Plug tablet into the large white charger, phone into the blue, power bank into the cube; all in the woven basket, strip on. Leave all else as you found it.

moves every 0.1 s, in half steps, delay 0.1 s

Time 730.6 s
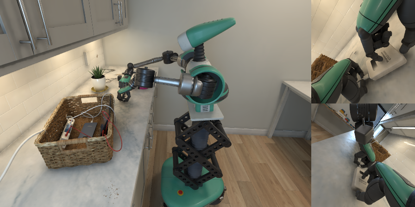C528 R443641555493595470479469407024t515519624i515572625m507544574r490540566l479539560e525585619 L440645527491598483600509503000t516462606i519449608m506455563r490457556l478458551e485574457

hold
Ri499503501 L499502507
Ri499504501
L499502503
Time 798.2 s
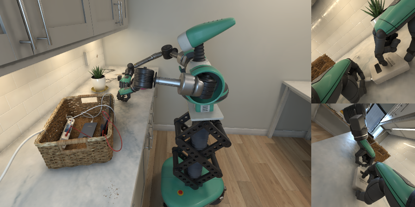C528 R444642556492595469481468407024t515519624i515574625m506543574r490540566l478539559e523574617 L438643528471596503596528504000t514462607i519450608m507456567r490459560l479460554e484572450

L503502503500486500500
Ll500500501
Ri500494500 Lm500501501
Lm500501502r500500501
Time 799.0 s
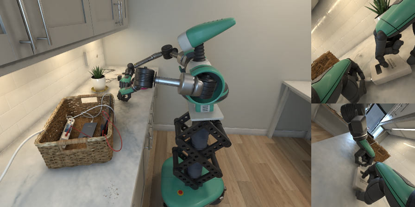C528 R444641556492595469481468407024t515519624i515574626m506543574r490540566l478539559e523574617 L438643528471596501595529511000t514462607i519450608m507457569r490459561l479460556e484572452

L502502504503490501500
R500520500 L502502504502488499500
L503502505500488500500
Ri501495500 L503502505498488501500
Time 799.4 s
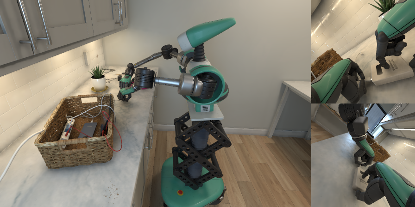C528 R444641556492595469481468407024t515519624i515573626m506543574r490540566l478539559e523574617 L439643528470595499594529520000t513462607i519449608m507457569r490459562l479460556e484574455

R500522500 L503502505500488500500
L503502507499490498500
L502502508499494498500
Ri500497499 L501502506
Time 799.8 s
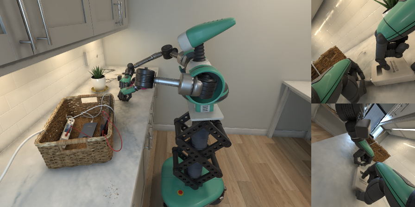C528 R444641556492595469481468407024t515519624i515573626m506543574r490540566l478539559e523574617 L439643528471596496592529527000t513462607i519449608m507457569r490459562l479460556e485575457

Lt504494497i501506496
hold
Ri500497500 Lt505493496i502507495r500499499l500500499
R501520502 L500502504
R502520504i500498501 L499502503t505491495i502508494m500499499r500499498
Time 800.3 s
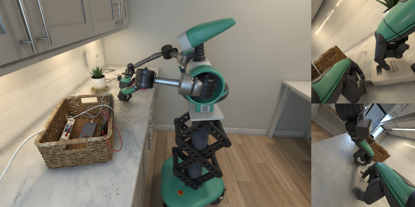C528 R444642556492595469481468407024t515519624i515573625m506543574r490540566l478539559e523574617 L440643528471596496592529527000t513462607i519449608m507457569r490459562l479460556e485575457

L497502499t504494497i501506496
L495500498t504495498i501505497r499500500
L494502496502508504500m499500501l500500501
L492502497501514506500e499488483
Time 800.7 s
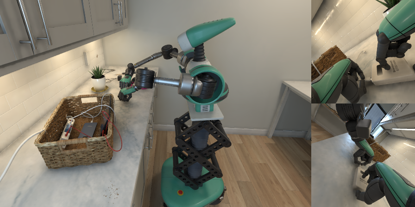C528 R444642556492595469481468407025t515519624i515576626m506543574r490540566l478539559e523574617 L439643528470595497592529526000t514462607i519449608m507456568r490459561l479460555e484575456

Ri501495500 L491502495501520506500
L490502498503522505500m500500499l500500499
Ri501495500 L493502499502514504500r500500499
L496502502
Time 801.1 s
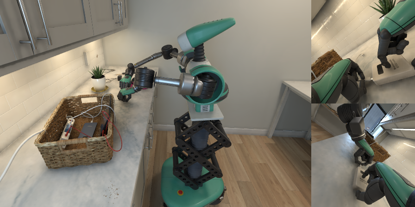C528 R444642556492595469481468407025t515519624i515575626m506543574r490540566l478539559e523574617 L438643527466594502593534513000t514462607i519449608m506456569r490459561l478460555e484573452

Ri501495500
hold
hold
Ri501494500 L498502501503502505500
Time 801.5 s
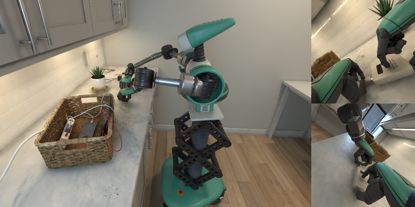C528 R444642556492595469481468407025t515519624i515575626m506543574r490540566l478539559e523574617 L438643528465594502593534513000t514462607i519449608m506456568r490459560l478460555e484573452

L499500503502502510500e498512496
L500502500502500510500
L498502501502500508500e498518496
hold
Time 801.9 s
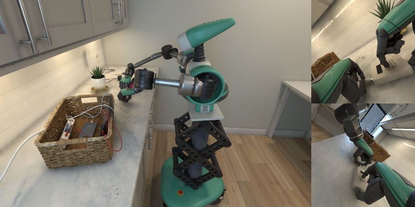C528 R444642556492595469481468407025t515519624i515575626m506543574r490540566l478539559e523574617 L438643528460591504591540513000t514462607i519449608m506456568r490459560l478460555e484576451

Ri500494499
hold
hold
hold
hold
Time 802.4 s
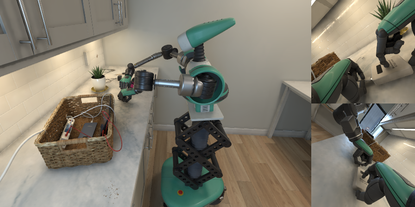C528 R444642556492595469481468407024t515519624i515574625m506543574r490540566l478539559e523574617 L438643528459591504591541512000t514462607i519449608m506456568r490459560l478460555e484576451

L497500499
Ri501494500
L498500501
hold
hold
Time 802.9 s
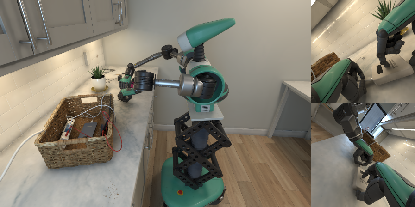C528 R444642556492595469481468407025t515519624i515574625m506543574r490540566l478539559e523574617 L438643528459591504591541512000t514462607i519449608m506456568r490459560l478460555e484576451

L497502503t504494497i501506496m500500499
Lt504493497m500500498r500499499l501500499
hold
L499500503t505492496i502507495m500499498r500499498l501499498
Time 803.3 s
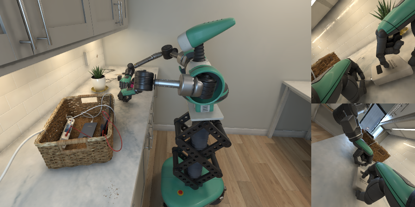C528 R444642556492595469481468407024t515519624i515574625m506543574r490540566l478539559e523574617 L438643528459591504591541512000t514462607i519449608m506456567r490458560l478460554e484576451

hold
L497502503t505491495i502508494m500499498r500499497l500499498
L497502503t504494497i501506496m500500499r500500499
Lt504495498i501505497m500501501r500500501l500500501
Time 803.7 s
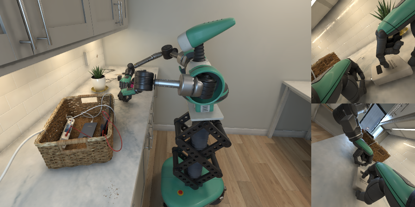C528 R444642556492595469481468407024t515519624i515574625m506543574r490540566l478539559e523574617 L438643528459591504591541513000t514462607i519449608m506455565r490457557l478459552e484576451

Lm500501503r500501503l501501502
Lm500501504r500501503l501501503
L499502503502498499500r500501503
L500502504503496501500m500500502l500501502
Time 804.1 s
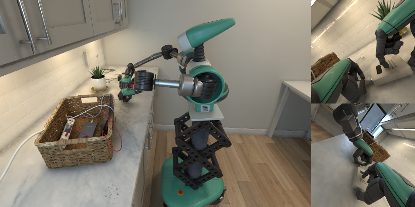C528 R444642556492595469481468407024t515519624i515574625m506543574r490540566l478539559e523574617 L438643528459591504591541512000t514462607i519449608m506456567r490458560l479460554e484576451

L500502504502496499500m500500502
R500520500 L500502504502496499500
L501502506501494497500
L501502506501494497500
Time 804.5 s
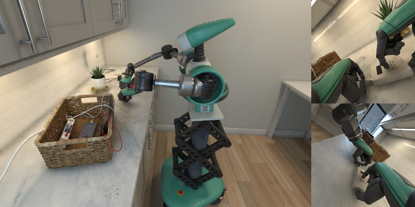C528 R444641556492595469481468407024t515519624i515574625m506543574r490540566l478539559e523574617 L438643528458591504590540516000t514462607i519449608m507457570r490459562l478461556e484577452

L501502506503494497500
R500520500 Lt504494497i501506496
Ri501496500
L500502509500500500500
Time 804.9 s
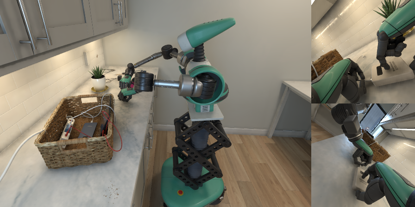C528 R444641556492595469481468407024t515519624i515573625m506543574r490540566l478539559e523574617 L438643528460591504590539520000t513462607i519449608m507457570r490459562l478461556e484578453

hold
Ri501497500
L501502506
Ri500498500 L503504505502498499500
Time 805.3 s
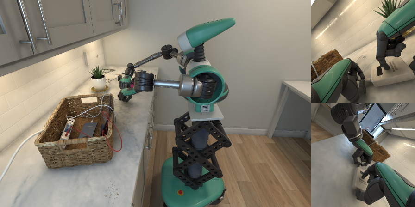C528 R444641556492595469481468407024t515519624i516573625m506543574r490540566l478539559e523574617 L438643528460591504590539520000t513462607i519449608m507457570r490459562l478461556e484578453

L503504507504494500500
L503504507506492499500
R502520499i500498500 L503502507506490499500
L504502509504492500500
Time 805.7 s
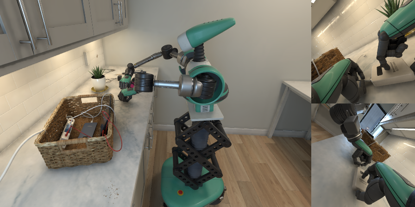C528 R444641556492595469481468407024t515519624i515573625m506543574r490540566l478539559e523574617 L439644528459591505589538526000t513461607i519449608m507457570r490459562l478461556e484579454

Ri500499500 L504502509504492498500t505493496i502507495m500500499
R502520499 L505502511504494498500
Ri500500501 L503502512504496498500
R501520497i500501501
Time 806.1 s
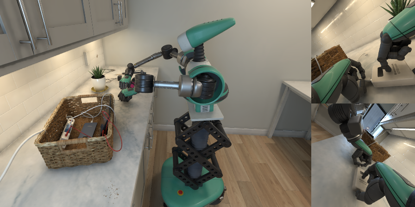C528 R444641555492595469481468407025t514518624i515572624m506543574r490540566l478539559e523574617 L439644528459591505587537532000t515461607i524449608m507457569r490459562l478461556e484581455

Ri500501501 L502502510
Rt501502500 Lt503493496i496507496m500500499r500500499l501499499
Rt501503500i500500501 Lt503492495r500500498
Ri500498500
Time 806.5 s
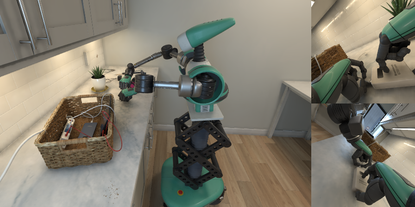C528 R444642555492595469481468407027t514517624i515575625m506543574r490540566l478539559e523574617 L439644529460591505587537533000t515461607i524450608m507457569r490459561l479460556e484581455

Rt502510499i501491499m500500498r500500498l501500499 Lt504491495i497508495m500499499l500500499
Rt502517497i502484497m500500497r500500497l501500497 Lt504490494i497509494r500499499l500500499
R502520499t502522495i502478495m500500497
R501520502t502522495m500500497r500500497 L498500501t506489494i502512493m500500499r500499499l500500499
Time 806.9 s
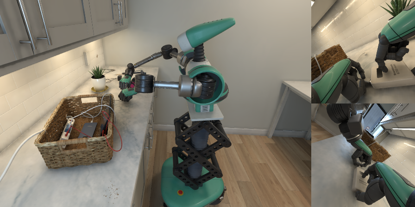C528 R444642555492595469481468407026t514518624i515576625m506544572r490540564l479539557e523574617 L439644529460591505587537532000t513461607i519449608m507456567r490459560l479460554e484581455

R502520504i503479495m500500497r500500497l500500498 L496502500t506493496i502509495
R500520504t503517497i503482497m500500497l501500498 L495502498t505496498i501506497
Rt502512498i502486498m500500497r500500497l501501498 L494502496m500500502r500501502l501500501
Rt501508499i501490499m500500497r500500497l500501498 L493500494l501500502
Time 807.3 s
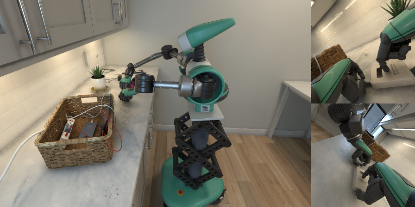C528 R444642556492595469481468407022t514522624i515574625m506544569r490540561l479540555e523574617 L439644529460591506587536532000t513462607i519449608m507456567r490458559l478460554e484581455

Rt501505499i501493499m500500497l500500498 L494500492
Rt501502500i501496500m500500497r500501498l500501498 L493502490
Rt501501500i501497500m500501499l500501499 L491502485
Rt501500500i501498500m500500501r500502500l500500501 L490500483r500500499l500500499e499490487
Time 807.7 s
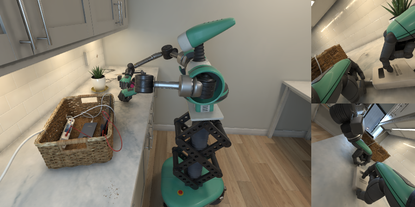C528 R444642556492595469481468407021t514522624i515573625m506544565r490540559l479540553e523574617 L439644528460591506587537532000t514462607i519450608m507456568r490459561l479460555e484581453

Ri500499500m500500503r500501502l500499502 L488498479m500500499
Rt500499500m500500503r500500503l500499503 L488498479
Rt500501500i500498501m500500503
Rt501504499i501495500
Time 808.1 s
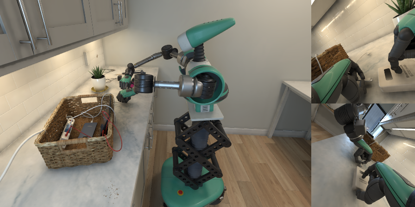C528 R444642556492595469481468407023t515521624i515573624m506544568r490541560l478540555e523574617 L437643523460591506587537532000t514462607i519450608m507456568r490459560l479460554e483579449

Rt501507499i501492500m500500499r499501499l500500499
Rt501505500i501494500m500500497r499501498l500501498 L496502500
R502518499t500502500i500496500m500500498
R502510499i500497500l501500500 L495502494497502493500
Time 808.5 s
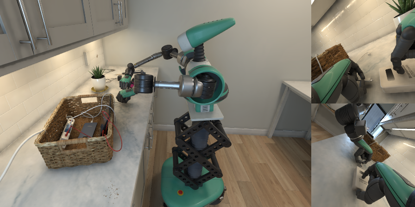C528 R444642556492595469481468407022t515522624i515573625m506544567r490542559l478541554e523574617 L436643523460591506587537532000t514462607i519450608m507456568r490459560l479460554e483579449

R501502502t500501500i500498500m500500502r500499501l501499502 L492502488493502485500
R501494502t501500500m500500503r500499502 L491502485492504482500
R501488502t501501500r500499503l500499502 L492502484489506481500
R502476504t501500500i501500500m500500502l500500502 L494500483489506481500
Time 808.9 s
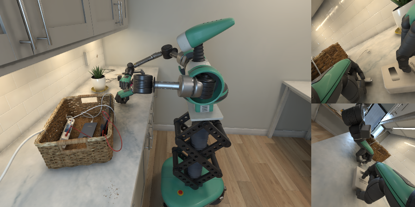C528 R444640557493595471480470407021t515522624i515571625m506544569r490541561l479540555e524573618 L435644520471596501592528528000t514462607i519450608m507456568r490459560l479460554e483578447

R502468508t500498500i500503500m500500502r500499505l500499504 L496502486491504480500
R501460513m500500502r500499503 L498504490494502487500
R500456515m500500504r500500502l501500502
R500452520t500499500r500500501l501500501
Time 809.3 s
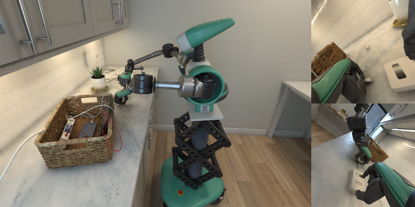C528 R444632559493595471480470407024t515520624i515574625m506544572r490540565l478539559e526571619 L435645518480598497595520525000t514462607i519450608m507456568r490459560l479460554e483577445

R502454523
R501470517
hold
L500502500
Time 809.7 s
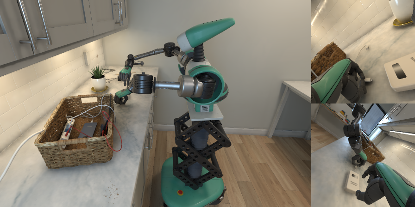C528 R444626563493595471480470407024t515520624i515575625m506544574r490540566l479539560e528569619 L435645518480598497595520525000t514462607i519450608m507456568r490459560l479460554e483577445

hold
hold
hold
R502500499 L502498499
L504498500
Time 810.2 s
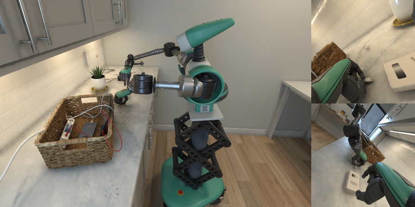C528 R444626563493595471480470407024t515520624i515575625m506544574r490540566l479539560e528569619 L435645518480598497595520525000t514462607i519450608m507456568r490459560l479460554e483578445

hold
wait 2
Rt503501500i500503500m500500501
Rt526514499i501512500m499500513r500500502l500500501
Rt548535487i504541492m498523542r499507531l500499511
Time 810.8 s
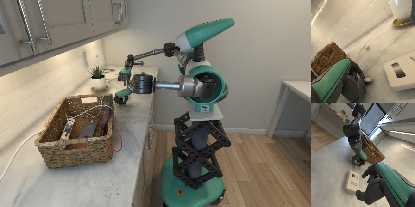C528 R444626562493595471480470407025t517520624i515576625m506544575r490540566l479539560e528569619 L435645518480598497595520525000t514462607i519450608m507456568r490459560l479460554e483577445

Rt549555470i507557480m497573547r495546554l493518538
Rt524564457i508549478m499604516r493591537l484559540
Rt495554460i508526483r494594504l478580515
Rt485532476i505509492m501540480l486566489
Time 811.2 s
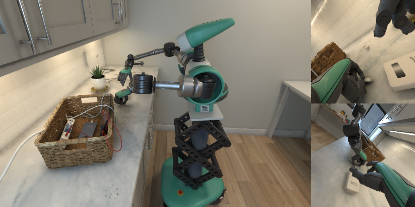C528 R444626562493595471480470407035t572581591i522635606m504628621r484603621l468572605e528569619 L435645518480598497595520525000t514462607i519450608m507456568r490459560l479460554e483577445

Rt493510491i502501498m500510491l497522490
Rt500494504i495485511m499487509r500502498l501504496
Rt496479512i491455523m499440518r502460517l502482511
Rt483466513i492426519m501404492r505415503l509448508
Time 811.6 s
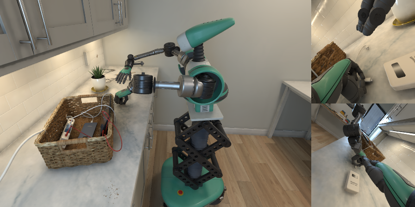C528 R444626562493595471480470407025t560600576i524633608m504646609r483639603l460615593e528569619 L435645518480598497595520525000t514462607i519450608m507456568r490459560l479460554e483577445

Rt470457503i496434508m503415458r507409467l516427482
Rt470463494r505443449l514443460
Rt479475495i501484497r503482461l511476460
Rt490491496i500496499m500498493
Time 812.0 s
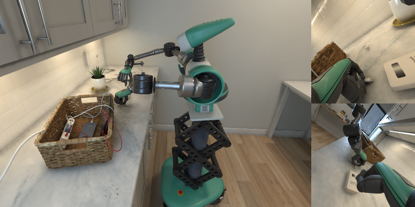C528 R444626562493595471480470407000t529552584i516555627m506544581r490541575l476540571e528569619 L435645518480598497595520525000t514462607i519450608m507456568r490459560l479460554e483577445

Rt497497498i500498500m500500495r500499495l501500494
R501498497496504500500t497497497i501495499r500500497
R504496494487516500500t498497498i500498499
R507496492479526499500i501497499
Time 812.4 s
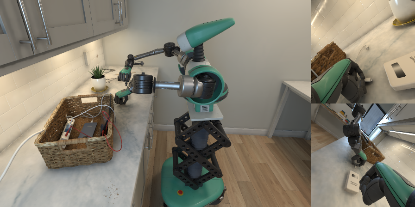C528 R444626562492595469478468408000t522545581i517550625m506544574r490540566l478539560e530570621 L435645518480598497595520525000t514462607i519450608m507456568r490459560l479460554e483577445

R509496491478530499500i500499500
R508496490478530499500i500497499
R506496489478528499500i500499500
R506500489477528498500
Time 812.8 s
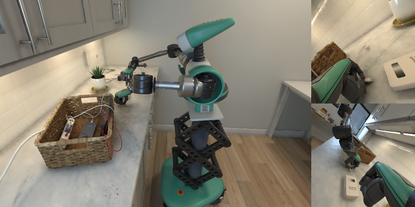C528 R445625559485589457459455421000t521544580i517548624m506544574r490540566l478539560e538575625 L436645518480598497595520525000t514462607i519450608m507456568r490459560l479460554e483577445

R508502488477530498500
R508502490478530499500
R508504490478528499500
R508506488478528499500
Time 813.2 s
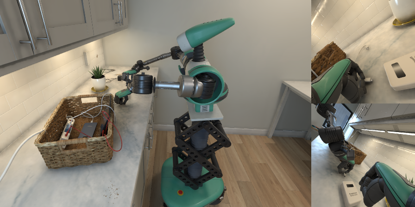C528 R446625556475581447443444440000t521544580i517548625m506544574r490540566l478539560e546579627 L435645518480598497595520525000t514462607i519450608m507456568r490459560l479460554e483577445

R508510488478530499500
R508510490479528499500
R508510490482524499500
R508510490482522499500
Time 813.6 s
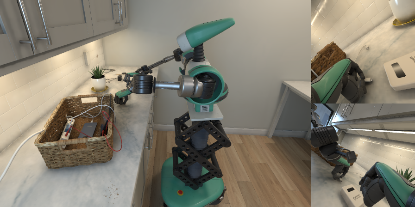C528 R447627553465573441432437462000t521544580i517548625m506544574r490540566l478539560e551583628 L435645518480598497595520525000t514462607i519450608m507456568r490459560l479460554e483577445

R507510490484522499500
R507510490486518498500
R507510490487518500500
R498514481489514501500
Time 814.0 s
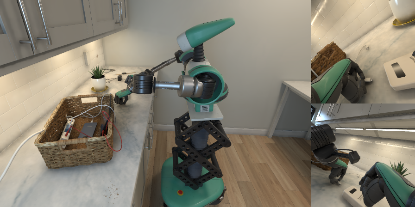C528 R448628551458567439428434478000t521544580i517548625m506544574r490540566l478539560e553585628 L435645518480598497595520525000t514462607i519450608m507456568r490459560l479460554e483577445

R487524462
R481528449
R481526449
R483524453
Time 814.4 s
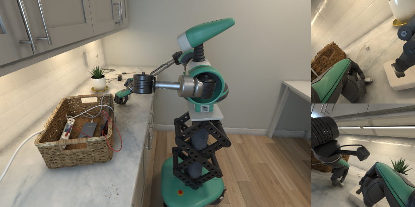C528 R446633543454564439427434486000t521544580i517548625m506544574r490540566l478539560e545590626 L435645518480598497595520525000t514462607i519450608m507456568r490459560l479460554e483578445

R487522458
R489522463
R491518467e474522486
R493516470
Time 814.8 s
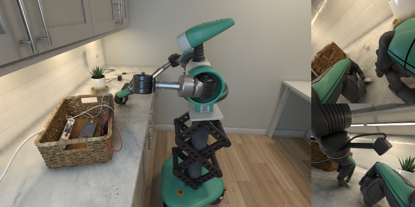C528 R443638535453564439427433486000t521544580i517548625m506544574r490540566l478539560e539593624 L435645518480598497595520525000t514462607i519450608m507456568r490459560l479460554e483577445

R494514477
R495508485
R498502492
hold
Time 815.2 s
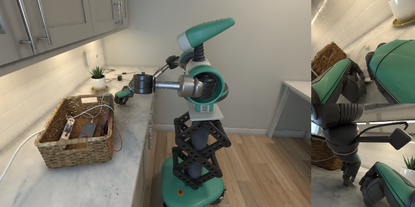C528 R442641530453564439427433486000t521544580i517548625m506544574r490540566l478539560e535597622 L435645518480598497595520525000t514462607i519450608m507456568r490459560l479460554e483577445

hold
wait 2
R498500490
R495502480
R496504478 L500502500
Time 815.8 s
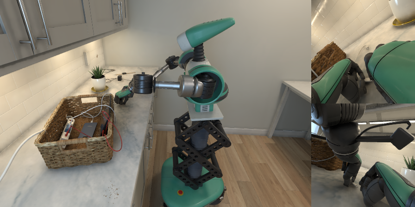C528 R442641529453564439427433486000t521544580i517548625m506544574r490540566l478539560e534597621 L435645518480598497595520525000t514462607i519450608m507456568r490459560l479460554e483577445

R496504482
R499506487
R498506492
R500506496
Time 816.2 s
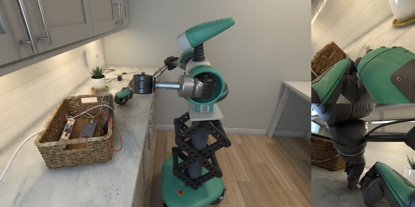C528 R441642525453564439427433486000t521544580i517548625m506544574r490540566l478539560e531598619 L435645518480598497595520525000t514462607i519450608m507456568r490459560l479460554e483578445

R499506498
R500506500
R500504500
R500504500
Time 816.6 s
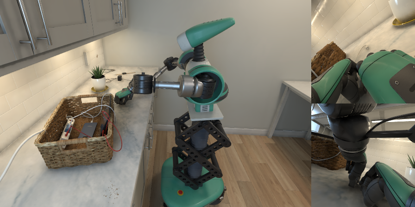C528 R441643525453564439427433486000t521544580i517548625m506544574r490540566l478539560e530599619 L435645518480598497595520525000t514462607i519450608m507456568r490459560l479460554e483578445

R500504500
Ri500499500
hold
hold
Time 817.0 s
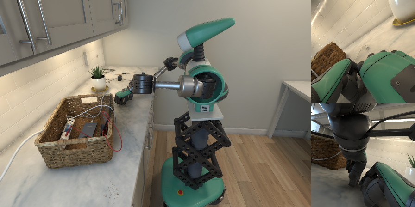C528 R441644525453564439427433486000t521544580i517548625m506544574r490540566l478539560e530599619 L436645518480598497595520525000t514462607i519450608m507456568r490459560l479460554e483578445

R502504499
Rl499499500
R500506500
R500506500
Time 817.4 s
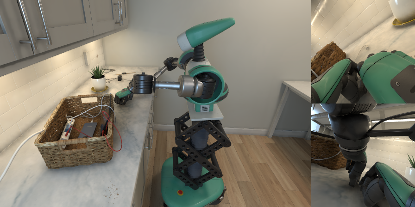C528 R441644525453564439427433486000t521544580i517548625m506544574r490540566l478539560e530599619 L436645518480598497595520525000t514462607i519450608m507456568r490459560l479460554e483578445

Ri500499500
Ri500498500 L499500498
hold
hold
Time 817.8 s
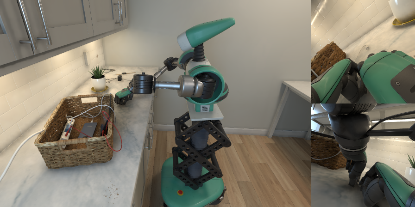C528 R441644525453564440427433485000t521544580i517548625m506544574r490540566l478539560e530599619 L436645518480598497595520525000t514462607i519450608m507456568r490459560l479460554e483578445

Lt504494497
Ri500501500 Lt504497498i500500498m500500502r500500501l500500501
Lt503504499i499492499m500501504r500501503l500501503
Ri500499500 Lt503508500i498486500m499500505r500502504l500501504
